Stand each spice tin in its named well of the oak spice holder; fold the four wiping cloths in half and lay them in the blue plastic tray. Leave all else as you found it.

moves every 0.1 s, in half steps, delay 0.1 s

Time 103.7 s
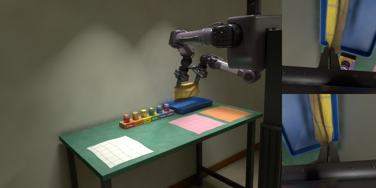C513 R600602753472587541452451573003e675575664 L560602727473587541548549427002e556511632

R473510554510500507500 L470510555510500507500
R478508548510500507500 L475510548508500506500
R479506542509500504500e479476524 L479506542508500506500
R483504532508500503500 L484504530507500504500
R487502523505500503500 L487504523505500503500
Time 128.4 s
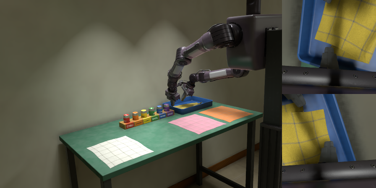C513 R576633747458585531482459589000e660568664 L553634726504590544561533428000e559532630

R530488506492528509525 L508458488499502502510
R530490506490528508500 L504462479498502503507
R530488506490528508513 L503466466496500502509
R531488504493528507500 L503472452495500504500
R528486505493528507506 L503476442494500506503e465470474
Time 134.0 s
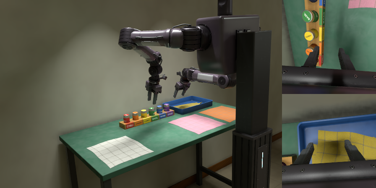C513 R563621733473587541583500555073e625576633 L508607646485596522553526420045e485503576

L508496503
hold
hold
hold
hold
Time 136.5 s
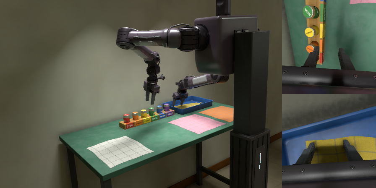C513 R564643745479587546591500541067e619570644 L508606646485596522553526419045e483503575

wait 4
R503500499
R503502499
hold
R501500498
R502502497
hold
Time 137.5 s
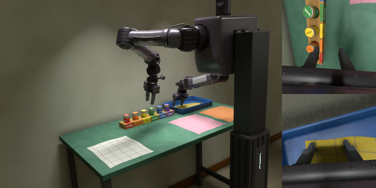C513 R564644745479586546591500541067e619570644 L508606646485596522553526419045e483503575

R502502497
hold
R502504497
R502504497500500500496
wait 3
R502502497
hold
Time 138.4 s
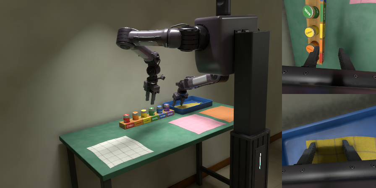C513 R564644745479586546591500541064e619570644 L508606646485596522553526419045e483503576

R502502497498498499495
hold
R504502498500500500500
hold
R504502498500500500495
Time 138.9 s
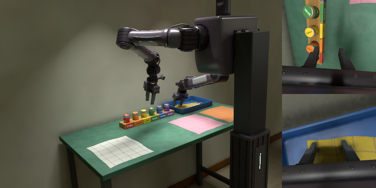C513 R564644745479586546591500542059e619570645 L508606646485596522553526419045e483503575

hold
hold
R502504497
R502504497498500499495
hold
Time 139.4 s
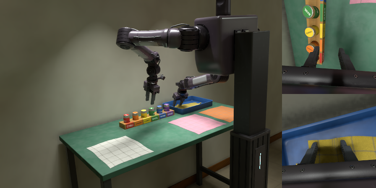C513 R563644745479586546591500542049e619569645 L508606646485596522553527419045e483503575

R504502498
R505502496500500500500
R505504496500500500495
hold
R502504497
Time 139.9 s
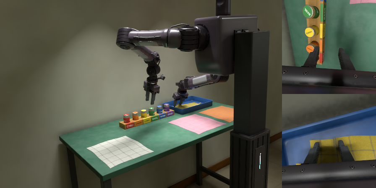C513 R564644745479586546591500542044e619570645 L508606646485596522553526419045e483503575

hold
R502504497500500500495
R502506497
hold
hold
R503506495498500499495
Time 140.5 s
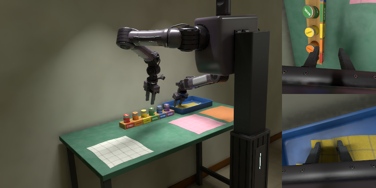C513 R564644745479586546591500541034e619570645 L508606646485596522553527419045e483503576

hold
hold
hold
R505506496498500499495
hold
hold
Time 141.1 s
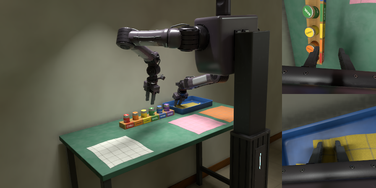C513 R563644745479586546591500541029e619569645 L508606646485596522553526419045e483503576

hold
R505506496500500500495
hold
hold
hold
R503506495498500499495
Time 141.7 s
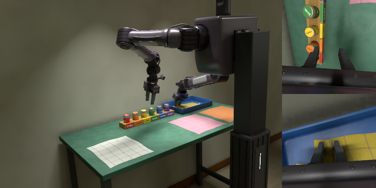C513 R564644745479586546591500541024e619570645 L508606646485596522553526419045e483503575

hold
hold
R503504495
R503504495498500499495
hold
hold
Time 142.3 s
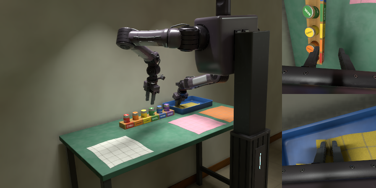C513 R563644745479586546591500541014e619570645 L508606646485596522553526419045e483503576

hold
R504504498498500499496
hold
R505504496500500500497
hold
hold
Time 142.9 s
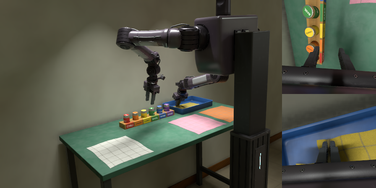C513 R564644745479586546591500541006e619570644 L508606646485596522553526419045e483503575

hold
R502504497498500499495
hold
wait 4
R502498497
R503498495
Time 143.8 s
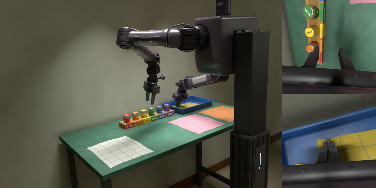C513 R564644745479586546591500541003e619569645 L508606646485596522553526419045e483503576

R506494494
R506486494
R506480494
R506480494
R507484493
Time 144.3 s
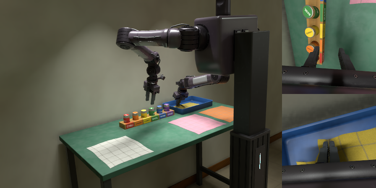C513 R564641744479587546591500541003e620571642 L508606646485596522553526419045e483503575

R507484493
R507486493
R509490489
R511494488
R512496486
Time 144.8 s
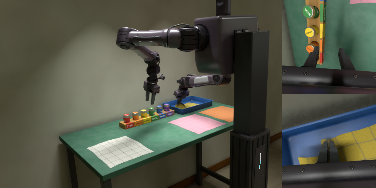C513 R566638742479587546591500541003e622573639 L508606646485596522553526419045e483503575

R513498485
R513498485
R514498486
R513496487
R512498486
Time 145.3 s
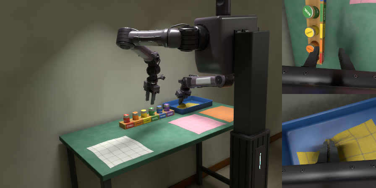C513 R570637738479587546591500541003e624576634 L508606646485596522553526419045e483503575

R512498486
R509498489
R507498493
hold
hold
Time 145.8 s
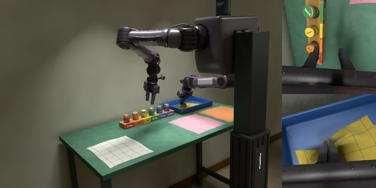C513 R571637736479587545591500541003e626577632 L508606646485596522553526419045e483503575

hold
R500500500
R498500503
R494498508
R491498511
R489498512
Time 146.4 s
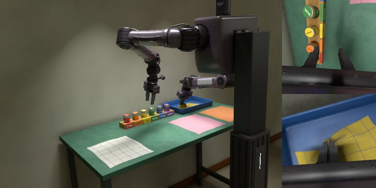C513 R570637737479587546591500541003e624576634 L508606646485596522553526419045e483503575

R491500511
R489498512
R488500511
R488498511
R491500511
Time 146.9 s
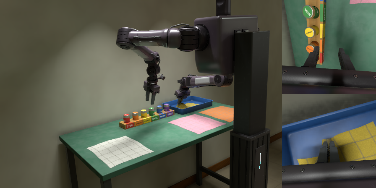C513 R566638741479587545591500541003e621573639 L508606646485596522553526419045e483503575

R489500512
R491502511
R490504508
R493508503
R496508502
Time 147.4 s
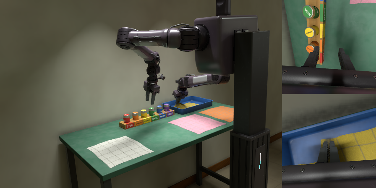C513 R563640744480587545591500541003e619570643 L508606646485596522553526419045e483503575

R497510501
R499508502
R502508501
R506506502
R507504500
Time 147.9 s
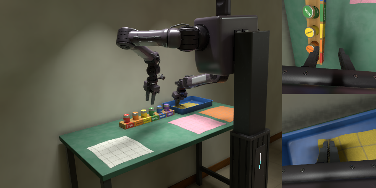C513 R562642745479587545591500541003e618569645 L508606646485596522553526419045e483503575

R507502500
R506502499
hold
hold
hold
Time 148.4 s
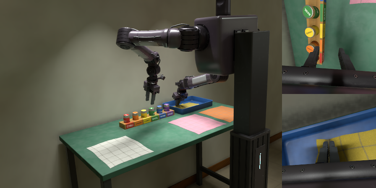C513 R563643745479587545591500541003e618569645 L508606646485596522553526419045e483503575

hold
hold
R503500499
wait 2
R502500497
hold
R502500497
hold
R501500498500498500510
R498496496500498500505
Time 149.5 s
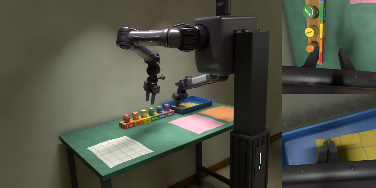C513 R563644746479587546591500541003e618569646 L508606646485596522553526419045e483503575

R496496495500500500510
R494498494
R496500495500500500513
R496500495
R496500495500500500520
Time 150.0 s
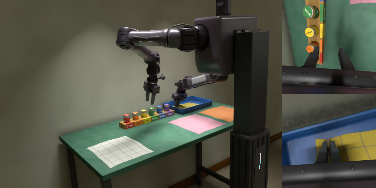C513 R562644745479587546591500542008e618569646 L508606646485596522553526419045e483503575

R496500495
R496500495500500500506
R494500494
R494500494500500500507
R496500495
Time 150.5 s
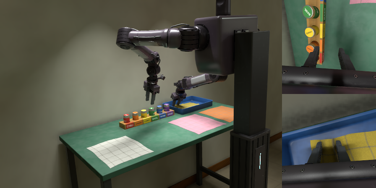C513 R560644744479586546591500542039e617568646 L508606646485596522553526419045e483503575

R496500495500500500507
R496500495
R497500493500500500506
R497500493
R496500495500500500507
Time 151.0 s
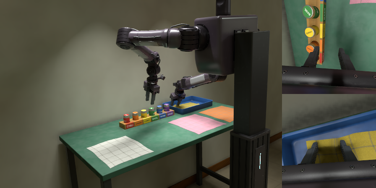C513 R558644743479586546591500541052e616568645 L508606646485596522553526419045e483503575

R496500495
R496502495500500500507
R496502495
hold
R501502496
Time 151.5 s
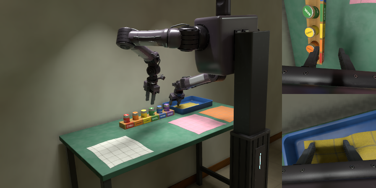C513 R556644742479586546591500541066e615567646 L508606646485596522553526419045e483503575

hold
hold
hold
R502494497
R503488495
R506476494
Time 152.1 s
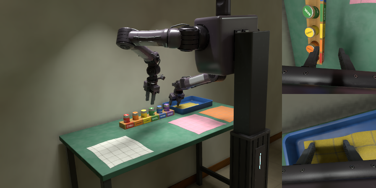C513 R556642742479587546591500541066e615568645 L508607646485596522553526419045e483503575

R508466491500498500500
R509458487500494500500
R511458481500490500496
R513458477500482500500
R515458474500474500494
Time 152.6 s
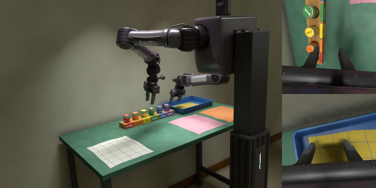C513 R558633738475587544587500549062e620573638 L508606646485596522553526419045e483503575

R517458475500472500500
R517462475500474500500
R513470480500480500500
R507482486500488500500
R504492493
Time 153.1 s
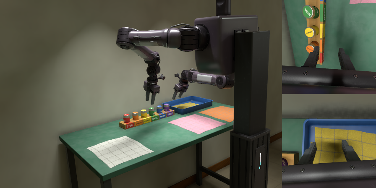C513 R562624732467587538575500566060e624577632 L508606646485596522553526419045e483503575

R501496498498498499500
hold
hold
B500499500
B500493500
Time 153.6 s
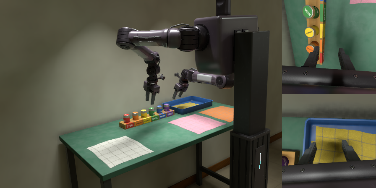C513 R561624732467587537575500567060e624576632 L508606646485596522553526419045e483503576

B501482500
R506500502 B502470500
B502458500
B503449500
R506500502501500503500 B503444500
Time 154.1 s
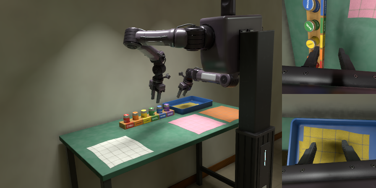C513 R576624743468587537575500567060e638576643 L522606657485596522553526419045e498503587

B503442500
B503443500
B503446500
B502452500
B502461500
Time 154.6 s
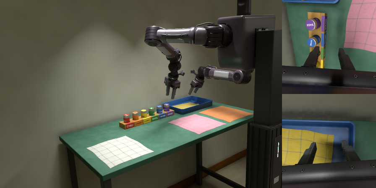C513 R603624763467587537575500567060e663576661 L549606677485596522553526419045e522503605

B502472500
B501484500
hold
hold
R499496494
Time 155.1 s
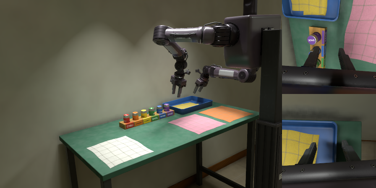C513 R607624766467587537575500567060e669577666 L553606680485596522553526419045e529503609

hold
hold
hold
hold
hold
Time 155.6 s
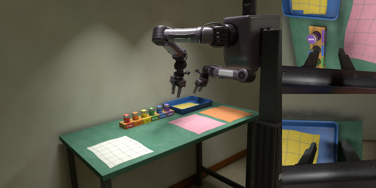C513 R607624767467587537575500566060e669577666 L554606680485596522553526419045e529503610

hold
hold
R499500497 L502500504501496498500
R497502498500500500497 L504500512504490498500
R491504496 L506502523508484496500
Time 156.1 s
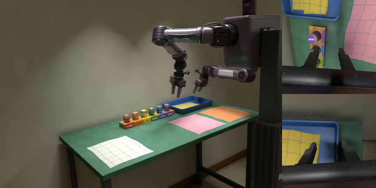C513 R606624766467587537575500567060e669576666 L553607681485596523556527422045e529504610

R486508493 L505504532509478494500
R485510490502500501496 L504506537510474492500
R484508492502500501497 L503504538511472491500
R482510491 L506504538511472491500
R482508491 L505504539510470492500
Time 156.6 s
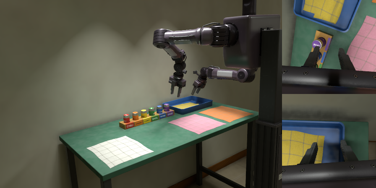C513 R601627764467586538575500567054e668576666 L554608691486595528575528441045e530508614

R484510492502498501500 L505506539510472492500
R484510492502498501496 L505504539513472492500
R482510491 L504504537513472492500e511514519
R482508491 L504504537510472492500
R484508492 L503504538510472492500
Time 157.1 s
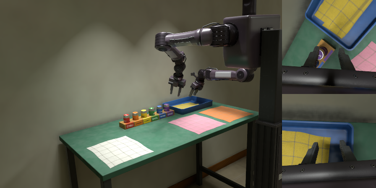C513 R596630762466586538574500567050e666575666 L555610702485593534590526466045e533513619

R484508492502500501497 L503504538511472491503
R484510492 L504506537513472492500
R487510494 L504506537512472493500
R491508496 L502514537510476492500
R495508497499498502500 L497522537510478492500
